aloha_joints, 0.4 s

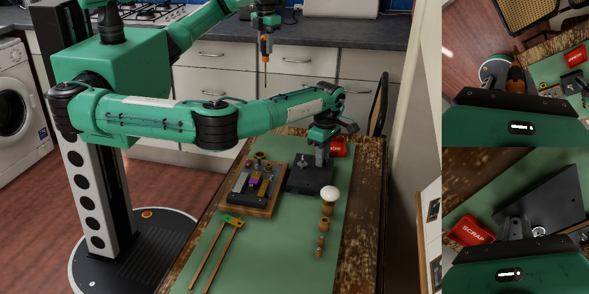R joints 92 5 -97 64 94 -84 -101, 682 46 799, 0 1 -100, -35 -94 -1, 23. L joints 129 73 -101 121 114 -106 104, 422 368 1022, 1 -1 -100, 81 -59 1, 31. Torso joints 476. Base. Camera 785 -1013 1469, -32 80 -51, 94 35 -5
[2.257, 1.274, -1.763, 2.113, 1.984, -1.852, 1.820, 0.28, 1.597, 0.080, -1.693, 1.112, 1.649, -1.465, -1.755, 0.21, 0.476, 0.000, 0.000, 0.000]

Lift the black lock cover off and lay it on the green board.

[2.256, 1.273, -1.764, 2.112, 1.984, -1.851, 1.820, 0.00, 1.594, 0.075, -1.693, 1.100, 1.652, -1.472, -1.762, 0.36, 0.476, 0.000, 0.000, 0.000]
